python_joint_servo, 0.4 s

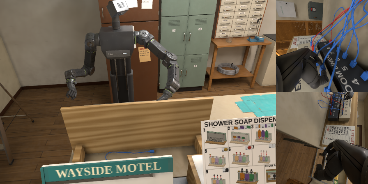R joints -19 12 29 127 42 -61 -83, 417 -379 152, 55 -48 -68, 65 76 0, 16, tips 14 19 91, 14 60 91, 5 37 62, -8 34 55, -18 33 50. L joints 61 41 -62 56 113 -42 -118, 706 266 195, 73 0 -68, -1 100 0, 5, tips 14 -26 91, 15 -49 93, 6 -38 53, -9 -37 47, -18 -35 42. Torso joints 816. Base. Camera 1722 93 1019, -84 3 -54, 6 100 -4
right.servo_j([-0.328, 0.209, 0.511, 2.223, 0.728, -1.067, -1.451])
right.gripper.move(0.016)
right.move_thumb(0.014, 0.019, 0.091)
right.move_index(0.014, 0.060, 0.091)
right.move_middle(0.005, 0.037, 0.062)
right.move_ring(-0.008, 0.034, 0.055)
right.move_little(-0.018, 0.033, 0.050)
left.servo_j([1.059, 0.708, -1.079, 0.977, 1.964, -0.733, -2.057])
left.gripper.move(0.005)
left.move_thumb(0.014, -0.026, 0.091)
left.move_index(0.015, -0.049, 0.093)
left.move_middle(0.006, -0.038, 0.053)
left.move_ring(-0.009, -0.037, 0.047)
left.move_little(-0.018, -0.035, 0.042)
torso.move(0.816)
base.move(0.000, 0.000, 0.000)

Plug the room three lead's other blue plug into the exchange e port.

right.move_middle(0.005, 0.037, 0.061)
left.servo_j([1.083, 0.670, -1.062, 0.894, 1.999, -0.805, -2.056])
left.gripper.move(0.000)
left.move_thumb(0.015, -0.038, 0.085)
left.move_index(0.017, -0.038, 0.085)
